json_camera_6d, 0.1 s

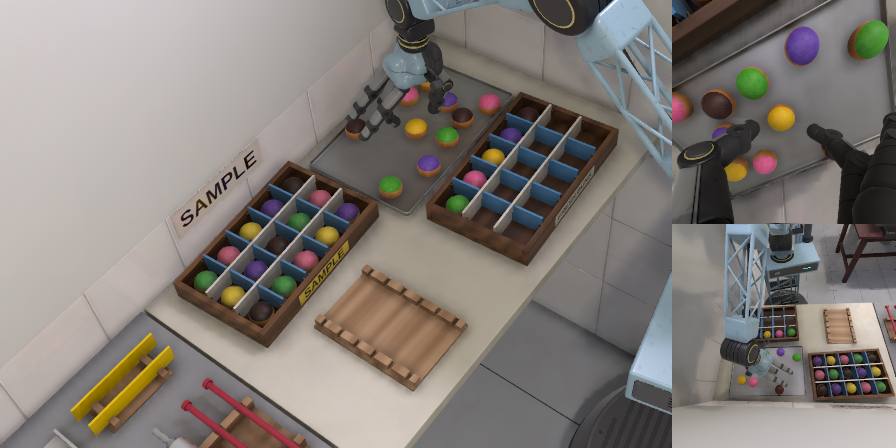R 161 -233 2036, 6 66 75, -92 33 -22, 64, tips 0 -45 176, 30 125 157, 0 42 178, -30 125 157. Base. Camera 1508, -13 -63 -77
{"arm": {"position": [0.161, -0.233, 2.036], "rotation": [0.394, 0.677, -0.622, -0.917, 0.333, -0.218], "gripper": 0.064, "thumb": [0.000, -0.045, 0.176], "index": [0.030, 0.125, 0.157], "middle": [0.000, 0.042, 0.178], "ring": [-0.030, 0.125, 0.157]}, "base": [0.000, 0.000, 0.000]}

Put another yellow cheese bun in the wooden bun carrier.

{"arm": {"position": [0.163, -0.230, 2.040], "rotation": [0.394, 0.677, -0.622, -0.917, 0.333, -0.218], "gripper": 0.060, "thumb": [0.000, -0.041, 0.175], "index": [0.030, 0.125, 0.157], "middle": [0.000, 0.039, 0.178], "ring": [-0.030, 0.124, 0.157]}, "base": [0.000, 0.000, 0.000]}
